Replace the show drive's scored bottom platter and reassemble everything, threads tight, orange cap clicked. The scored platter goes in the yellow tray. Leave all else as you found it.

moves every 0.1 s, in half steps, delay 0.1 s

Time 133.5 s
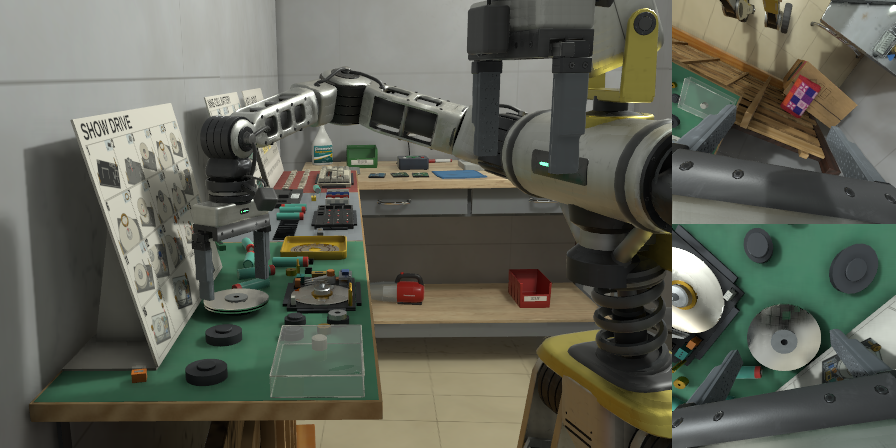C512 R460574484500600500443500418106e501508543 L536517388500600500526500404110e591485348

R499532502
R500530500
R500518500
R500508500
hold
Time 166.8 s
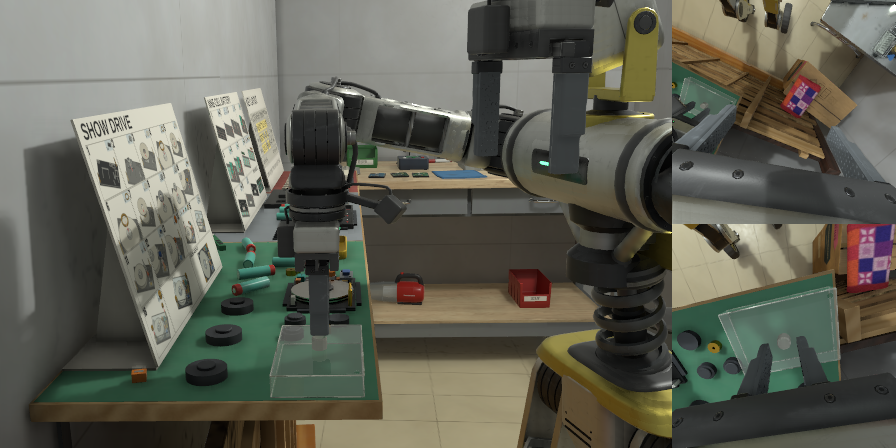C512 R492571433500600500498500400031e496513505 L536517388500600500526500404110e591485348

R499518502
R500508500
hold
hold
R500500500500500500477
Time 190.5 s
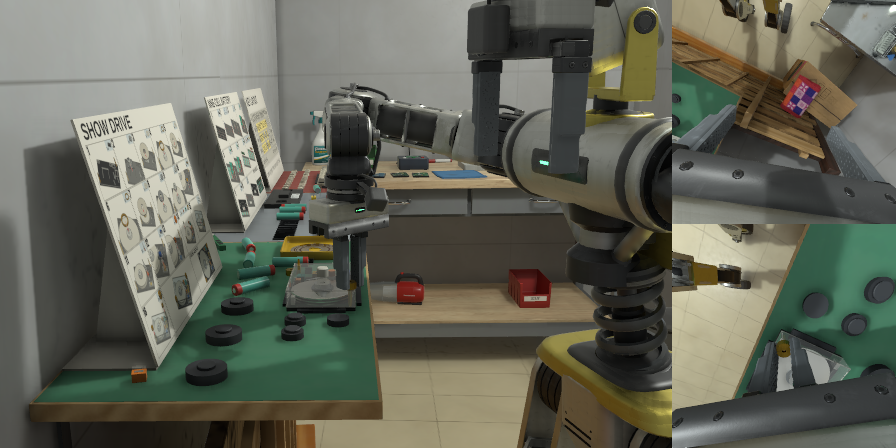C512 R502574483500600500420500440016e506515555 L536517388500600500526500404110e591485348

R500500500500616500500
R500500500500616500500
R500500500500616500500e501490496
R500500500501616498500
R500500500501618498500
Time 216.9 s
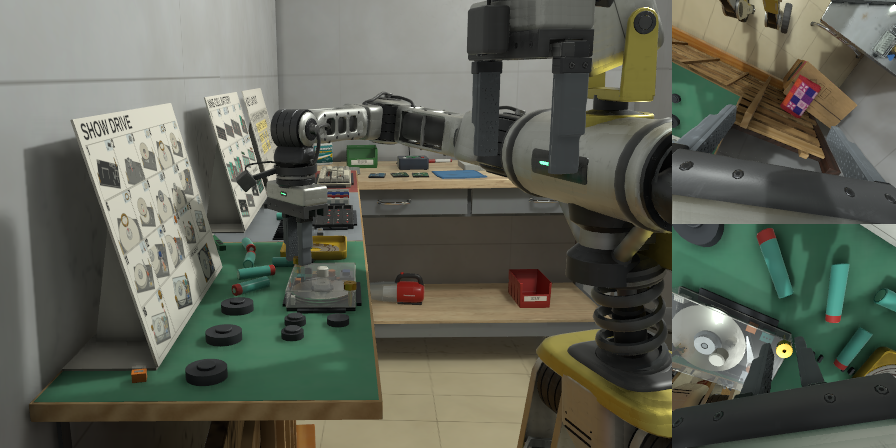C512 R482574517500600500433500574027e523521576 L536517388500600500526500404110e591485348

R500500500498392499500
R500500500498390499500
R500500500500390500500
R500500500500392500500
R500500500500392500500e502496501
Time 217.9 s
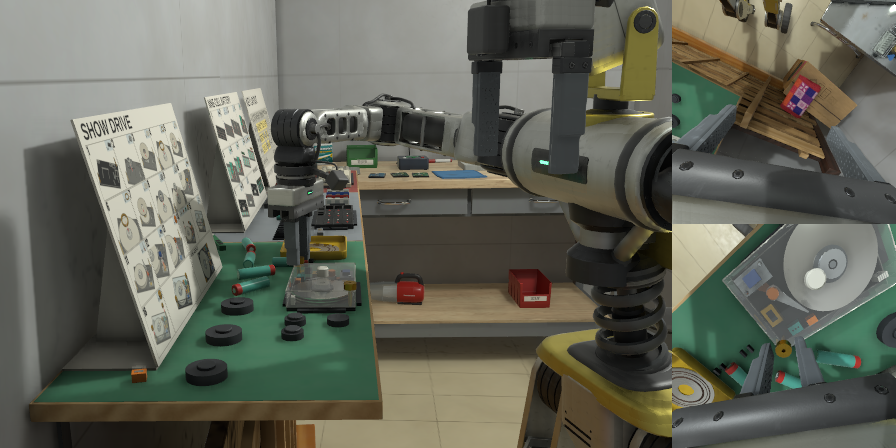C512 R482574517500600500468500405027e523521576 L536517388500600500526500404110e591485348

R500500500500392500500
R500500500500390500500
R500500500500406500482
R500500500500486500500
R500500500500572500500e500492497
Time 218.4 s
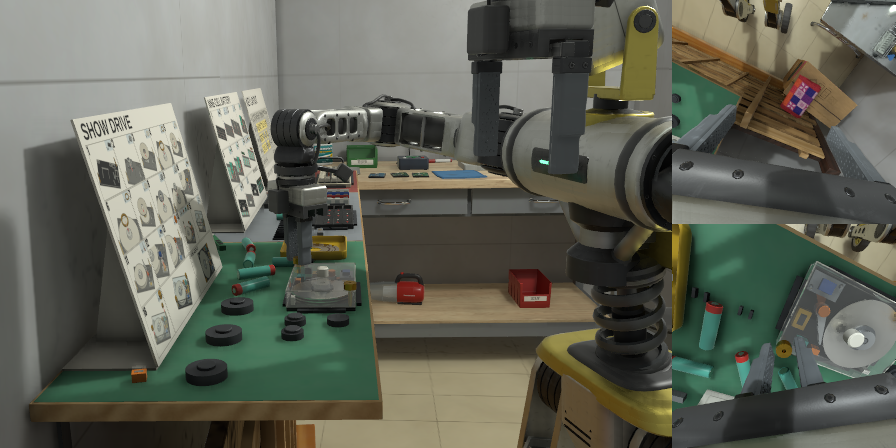C512 R482574517500600500562500422016e523522576 L536517388500600500526500404110e591485348

R500500500502610501500
R500500500502618501500
R500500500500618500500
R500500500500616500500
R500500500500616500500e502494501
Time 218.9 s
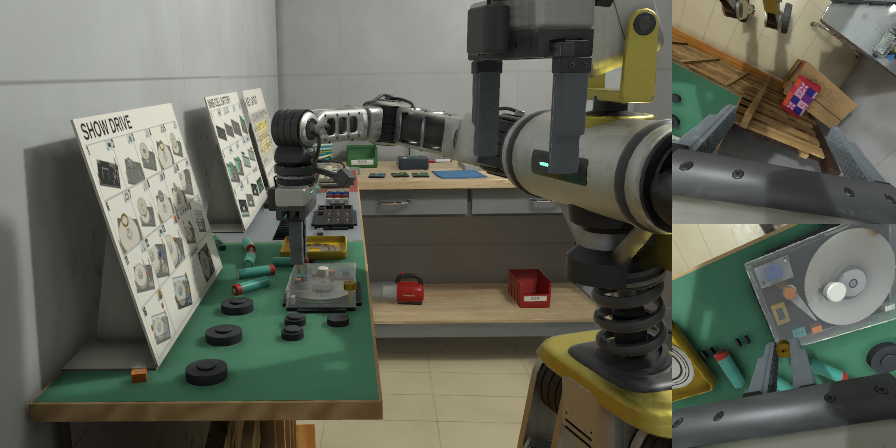C512 R482574517500600500475500403016e523521576 L536517388500600500526500403110e591485348

R500500500500616500500
R500500500500616500500
R500500500500618500500
R500500500502618501500
R500500500502616501500e500496500
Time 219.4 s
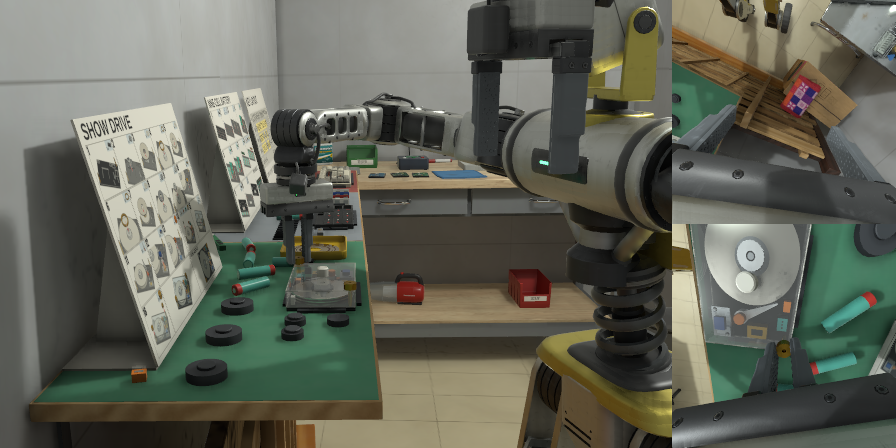C512 R482574517500600500402500480016e524521576 L536517388500600500526500404110e591485348

R500500500500616500500
R500500500500616500500
R500500500500616500500
R500500500500616500500e502496501
R500500500500618500500
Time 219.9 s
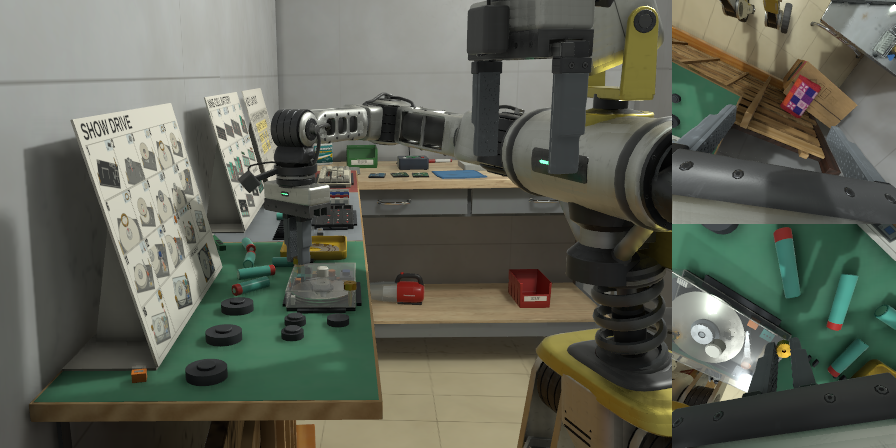C512 R482574517500600500438500579016e523521576 L536517388500600500526500404110e591485348

R500500500500618500500
R500500500500616500500
R500500500500616500500e502496501
R500500500501616498500
R500500500501616498500
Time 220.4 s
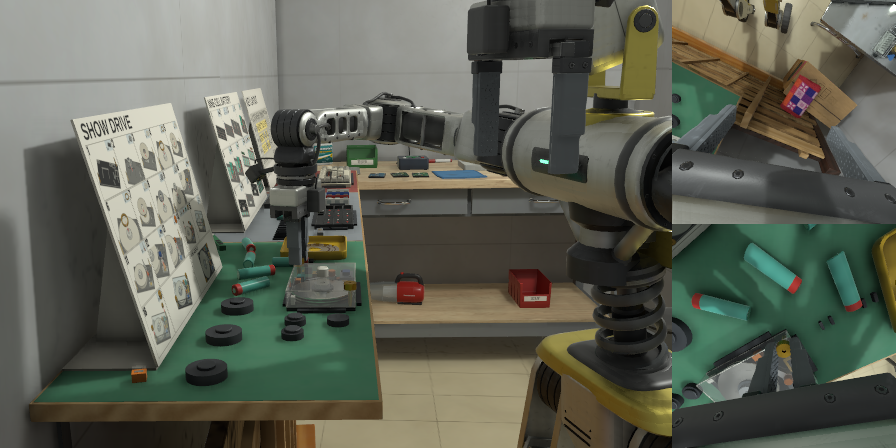C512 R482574517500600500544500590016e524520576 L536517388500600500526500404110e591485348

R500500500502618501500
R500500500502618501500e502496501
R500500500500616500500
R500500500500608500500
R500500500500568500500
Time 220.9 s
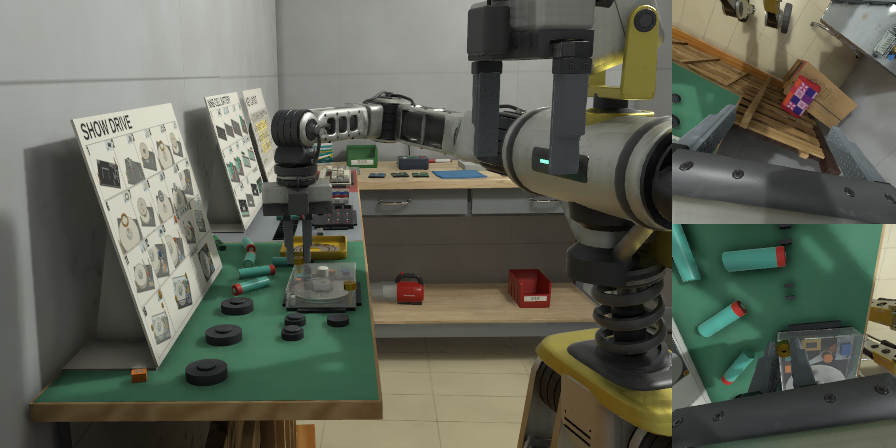C512 R482574517500600500600500501016e524520576 L536517388500600500526500404110e591485348

hold
hold
hold
R500500500500450500511e502496501
R500500500500402500500
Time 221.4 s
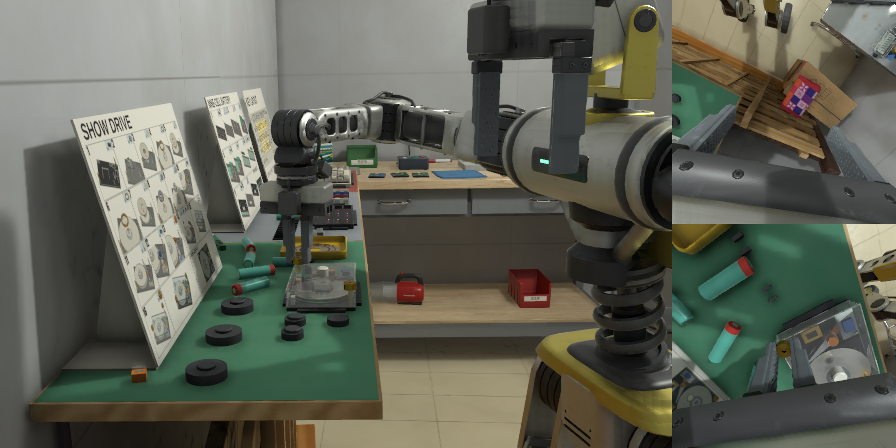C512 R482574517500600500596500471016e524520576 L536517388500600500526500404110e591485348

R500500500500386500500
R500500500500384500500
R500500500500382500500e502498501
R500500500500382500500
R500500500500384500500
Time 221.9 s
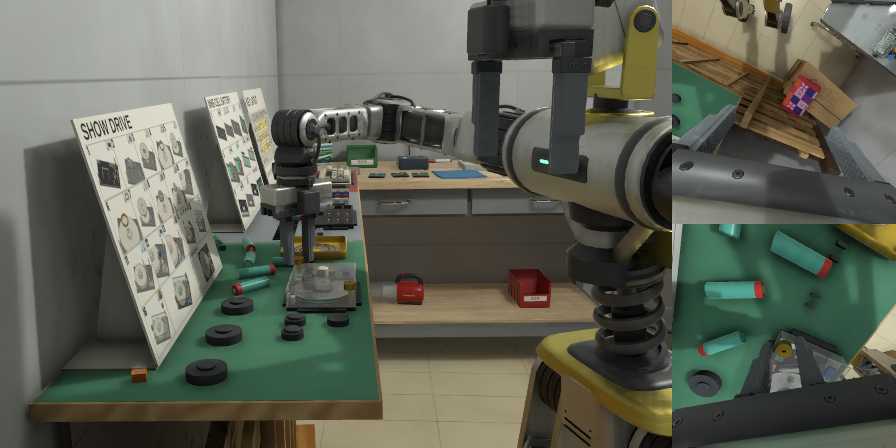C512 R482574517500600500574500568027e524520576 L536517388500600500526500404110e591485348

R500500500500384500500
R500500500500384500500e502498501
R500500500500384500500
R500500500498382499500
R500500500501382498500
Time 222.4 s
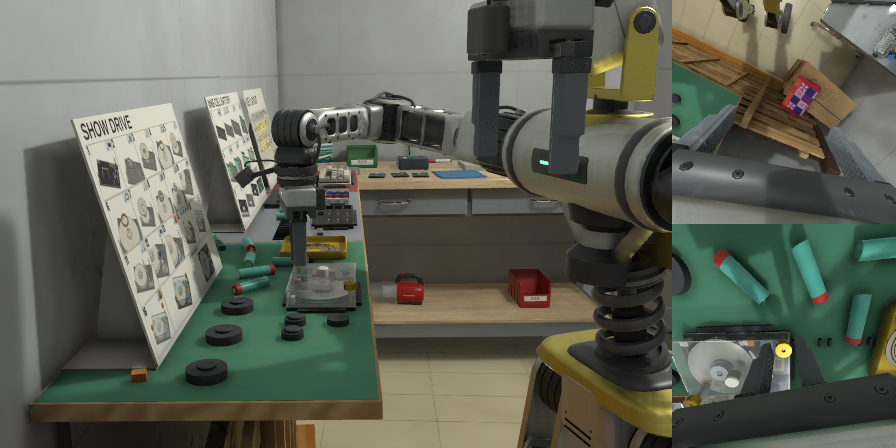C512 R482574517500600500472500596027e524520576 L536517388500600500526500404110e591485348

R500500500500384500500e500498500
R500500500498384499500
R500500500498384499500
R500500500500384500500
R500500500500384500500e500498500
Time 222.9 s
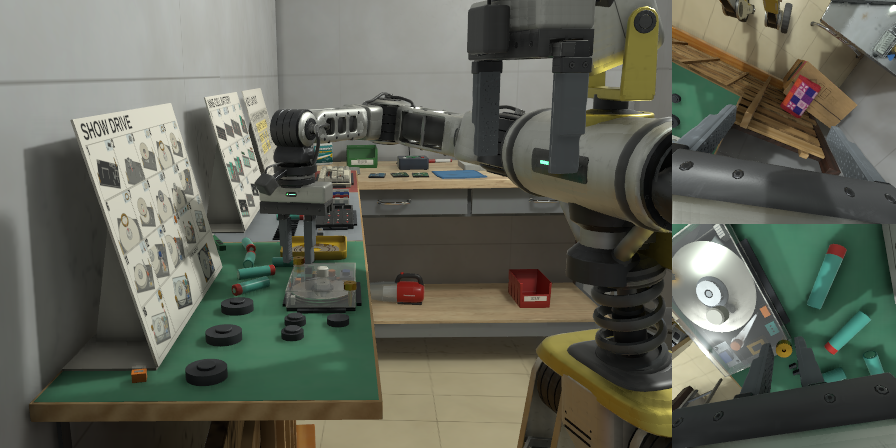C512 R482574517501600500401501517027e523521576 L536517388500600500526500404110e591485348

R500500500500384500500
R500500500500384500500
R502500501498382499500
R500500500498382499500e502498501
R500500500500384500500
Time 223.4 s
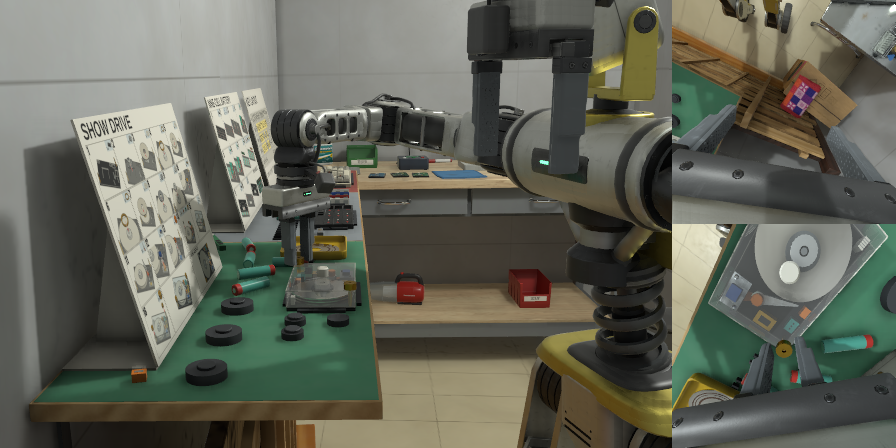C512 R482574517500600501433500426027e523521576 L536517388500600500526500404110e591485348

R500500500500384500500
R500500500500384500500
R500500500500384500500
R500500500500400500482e502496501
R500500500500482500500
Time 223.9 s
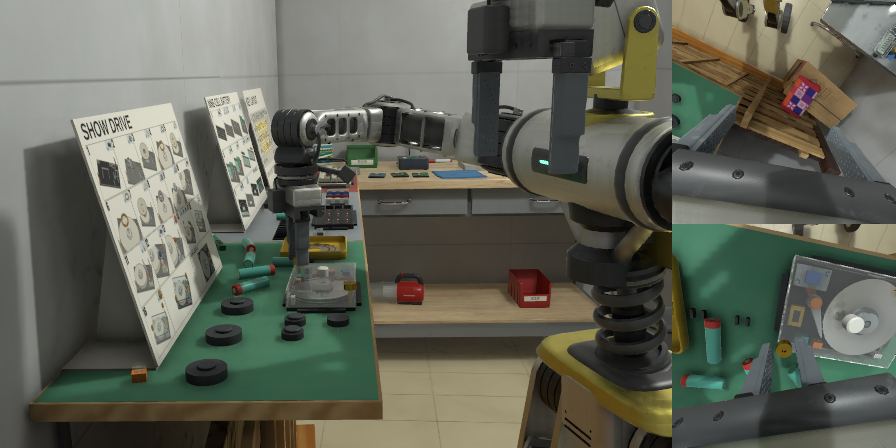C512 R482574517500600500547500412027e523522576 L536517388500600500526500404110e591485348

R500500500500570500500
R500500500500610500500
R500500500500616500500
R500500500500616500500e502496501
R500500500500618500500
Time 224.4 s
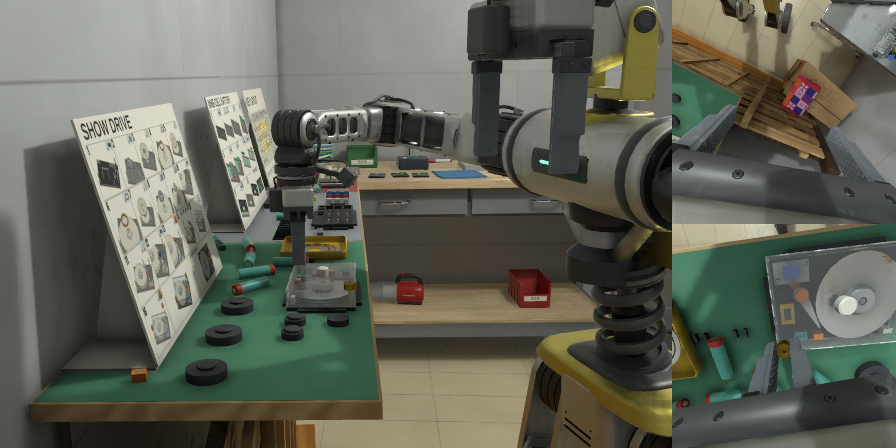C512 R482574517500600500498500400016e523522576 L536517388500600500526500404110e591485348

R500500500500618500500
R500500500500616500500
R499500502500616500500e500494497
R499500502501616498500
R499500502501616498500
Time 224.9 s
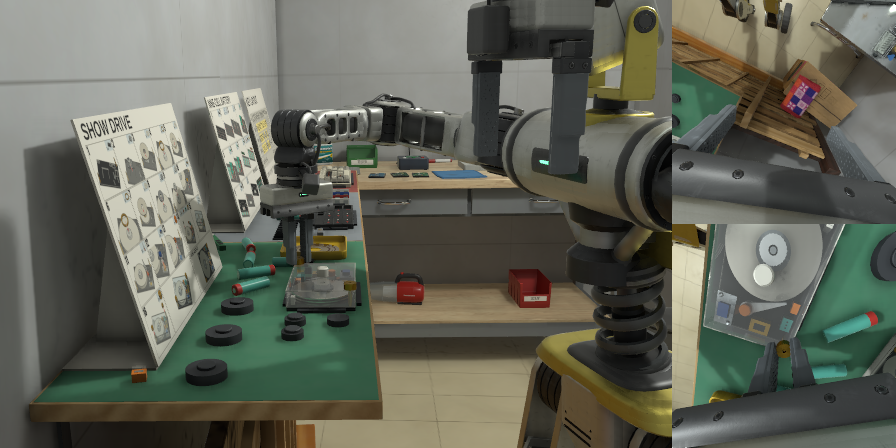C512 R482574517500600500409500458016e524521576 L536517388500600500526500404110e591485348

R500500500502616501500
R500500500502618501500
R500500500500618500500e502494501
R502500501500616500500
R502500501500616500500
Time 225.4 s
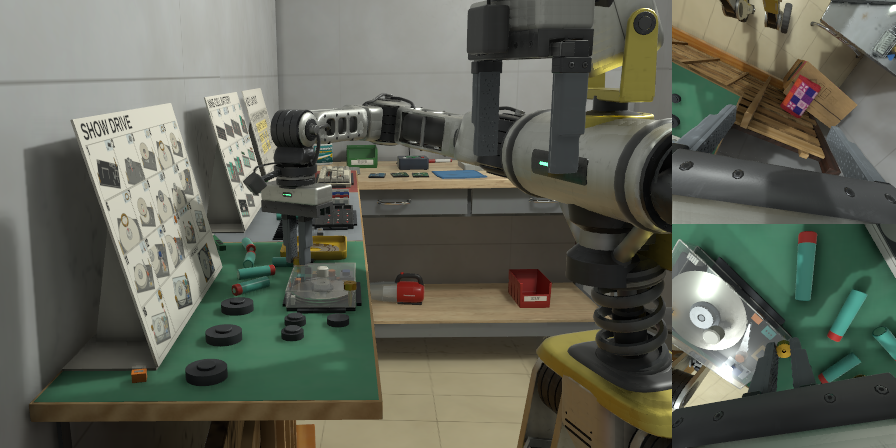C512 R482574517500600500423500563016e523520576 L536517388500600500526500403110e591485348

R502500501501616498500
R500500500501616498500
R500500500502618501500e500496500
R500500500502618501500
R500500500500616500500
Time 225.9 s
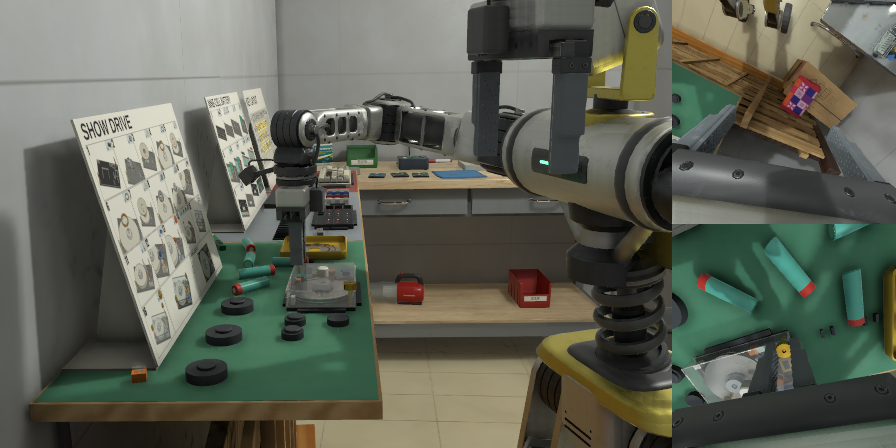C512 R482574517500600500523500597016e524520576 L536517388500600500526500404110e591485348

R500500500500616500500e502496501
R500500500501616498500
R500500500500616500500
R500500500500616500500
R500500500500610500500e502496501
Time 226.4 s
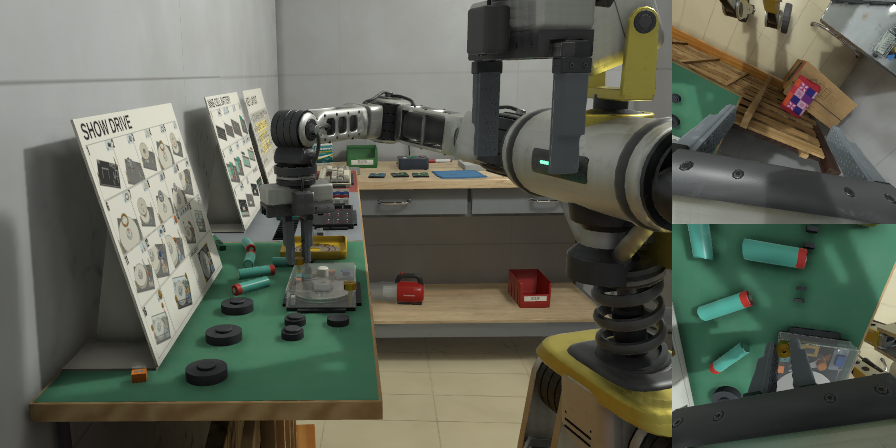C512 R482574517500600500597500523016e524520576 L536517388500600500526500404110e591485348

R500500500500568500500
R500500500500522500500
hold
hold
R500500500500450500511
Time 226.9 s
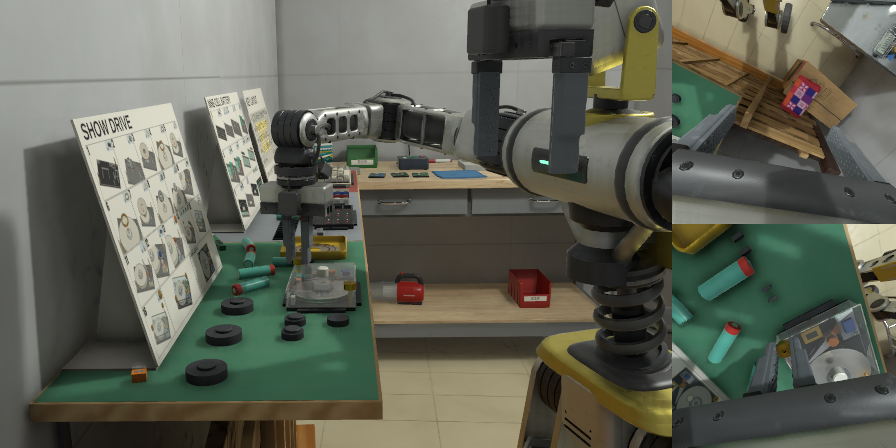C512 R482574517500600500596500471016e524519576 L536517388500600500526500404110e591485348

R500500500500402500500
R500500500500386500500
R500500500500384500500e500498500
R500500500500382500500
R500500500500382500500
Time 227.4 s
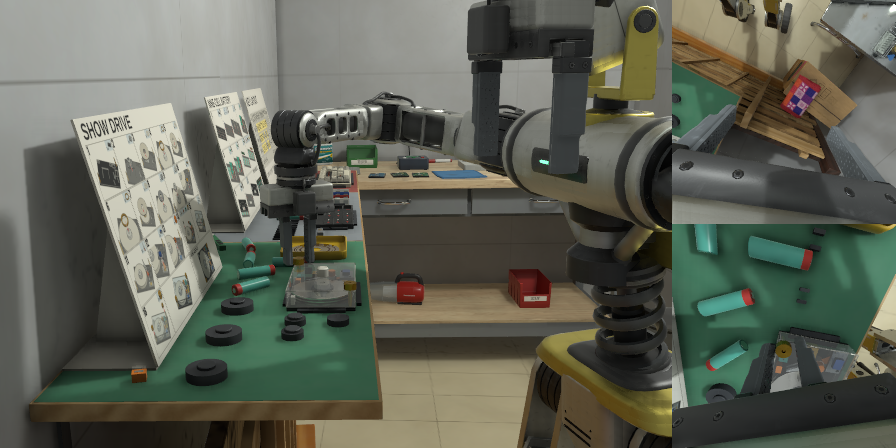C512 R482574517500600500587500549027e524520576 L536517388500600500526500404110e591485348

R500500500500384500500
R500500500498384499500e502498501
R500500500500384500500
R498500499500384500500
R501500498500384500500
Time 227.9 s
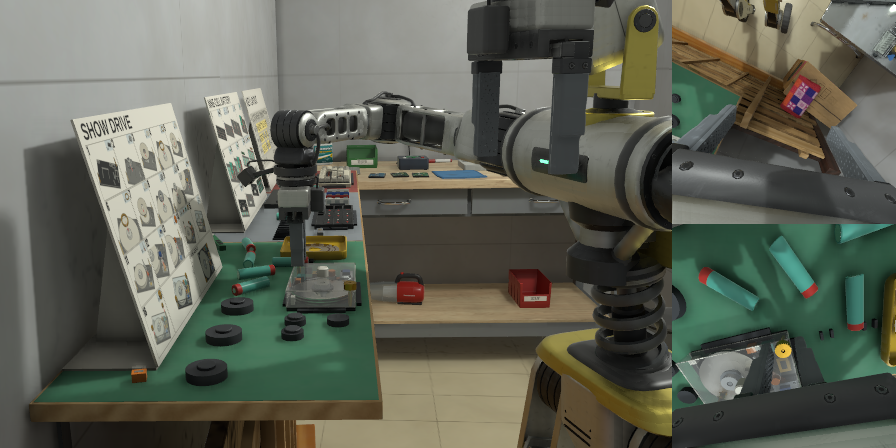C512 R482574517500600500494500600027e524520576 L536517388500600500526500404110e591485348

R500500500498384499500
R500500500498382499500e502498501
R500500500500382500500
R500498500500384500500
R502500501500384500500
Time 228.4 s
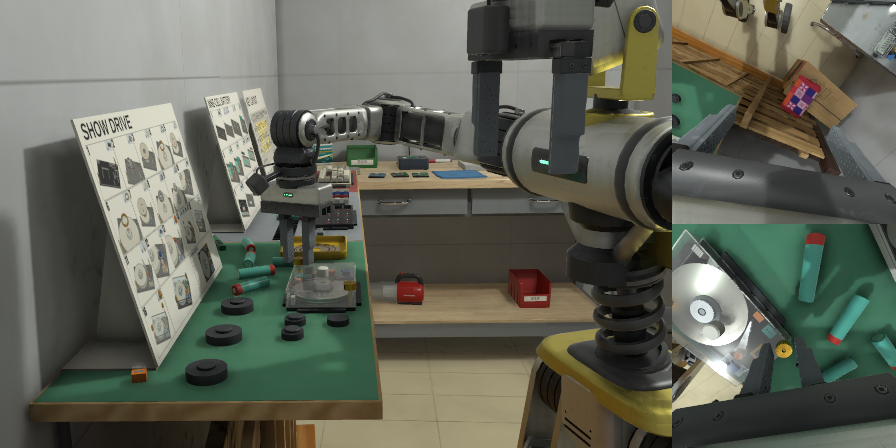C512 R482574517500600500407500538027e523521576 L536517388500600500526500404110e591485348

R500500500500384500500e502496501
R500500500500384500500
R500500500498384499500
R500502500498384499500
R500500500500384500500
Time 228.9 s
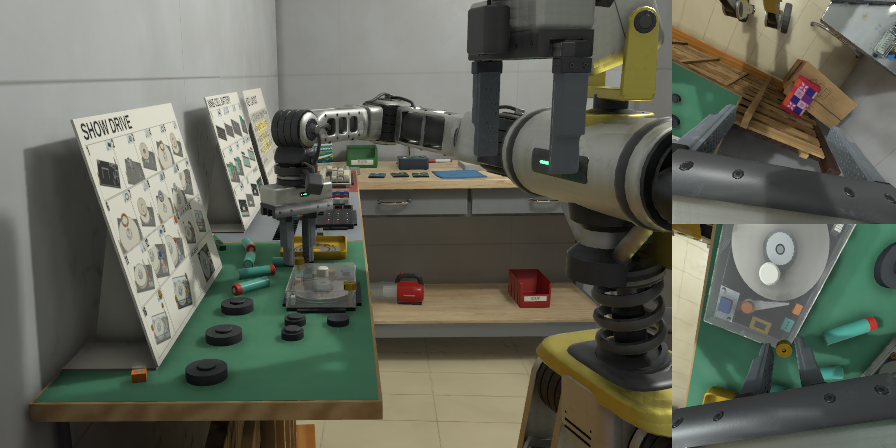C512 R482574517500600500425500434027e523521576 L536517388500600500526500404110e591485348

R500500500500382500500e502494501
R500500500500382500500
R500498500500384500500
R500500500500384500500
R500500500500400500482
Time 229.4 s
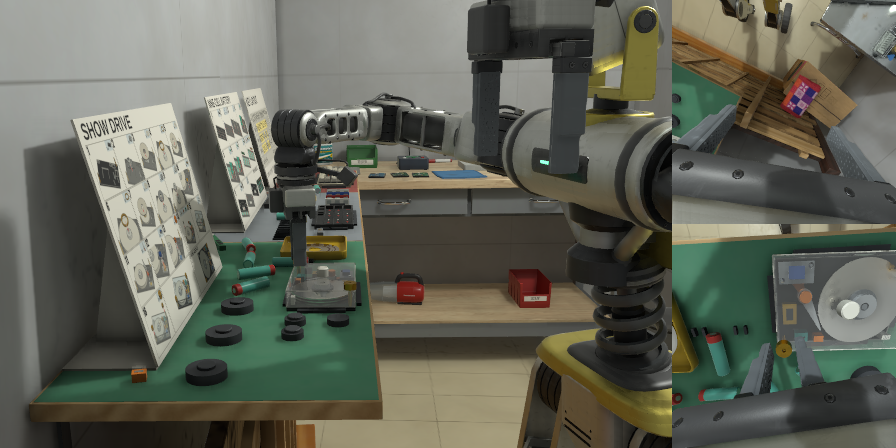C512 R482574517500600500526500404027e523521576 L536517388500600500526500404110e591485348

R500500500500482500500
R500500500500570500500
R500500500500610500500e502496501
R500500500500616500500
R500500500500616500500
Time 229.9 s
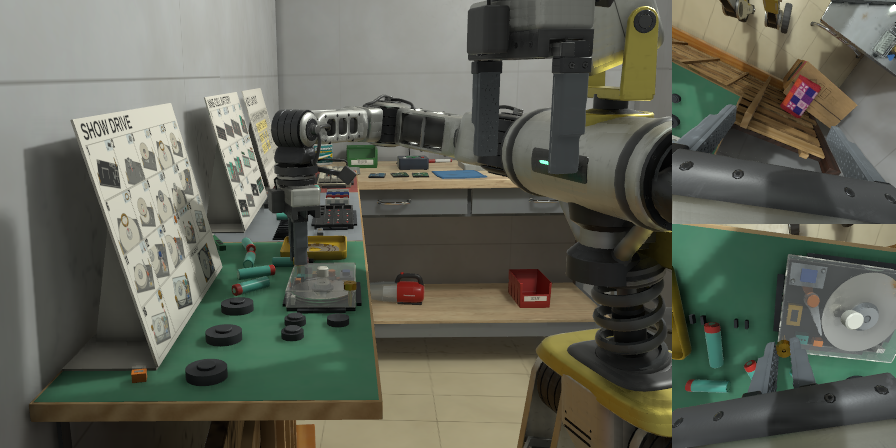C512 R482574517500600500520500402016e524521576 L536517388500600500526500404110e591485348

R500500500500618500500
R500500500500618500500e498494496
R500500500500616500500
R500500500500616500500
R500500500500616500500
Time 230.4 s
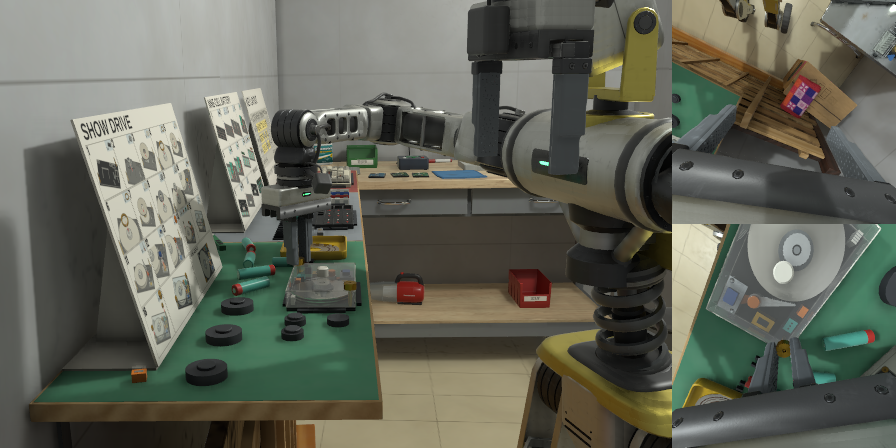C512 R482574517500600500421500439016e524521576 L536517388500600500526500404110e591485348

R500500500500616500500e502494501
R500500500500618500500
R500500500501618498500
R500500500501616498500
R500500500502616501500
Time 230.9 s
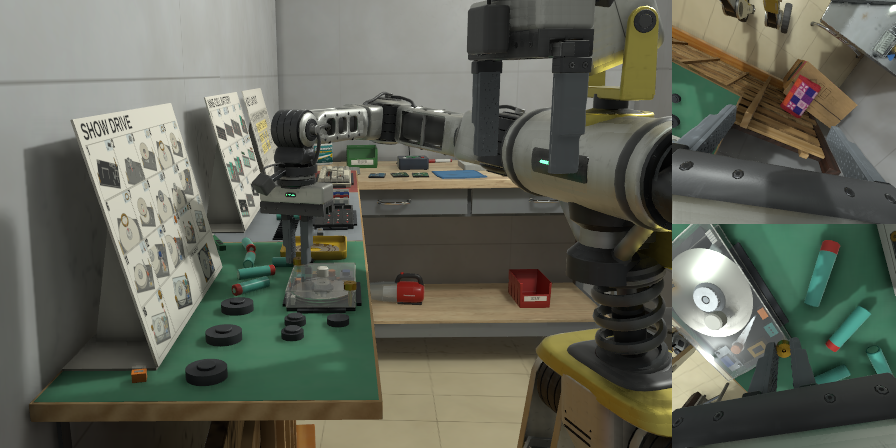C512 R482574517500600500411500545016e523520576 L536517388500600500526500404110e591485348

R500500500502616501500e502496501
R500500500500616500500
R500500500500618500500
R500500500500618500500
R500500500500616500500e502496501
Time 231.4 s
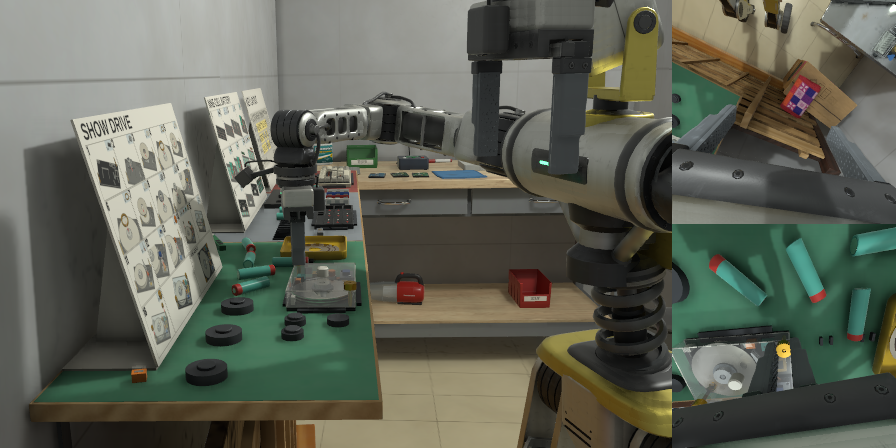C512 R482574517500600500501500600016e523520576 L536517388500600500526500404110e591485348

R500500500500616500500
R500500500500616500500
R500500500501616498500
R500500500501616498500e500496500
R500500500502618501500
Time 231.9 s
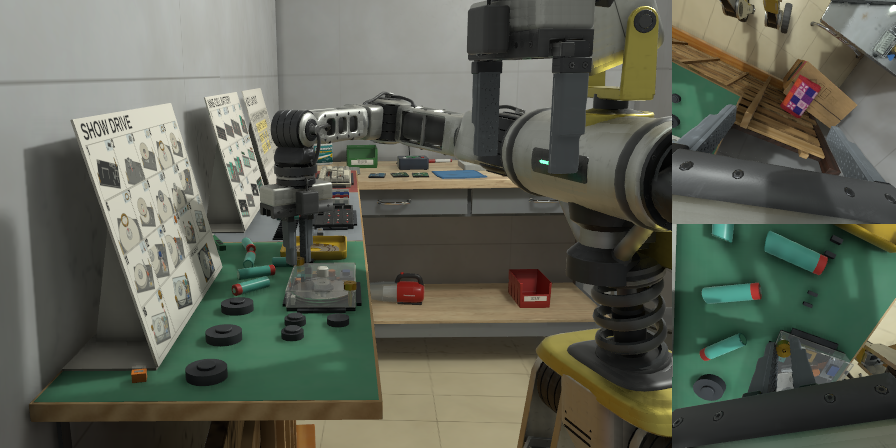C512 R482574517500600500590500544016e524520576 L536517388500600500526500404110e591485348

R500500500502610501500
R500500500500566500500
R500500500500522500500
hold
hold
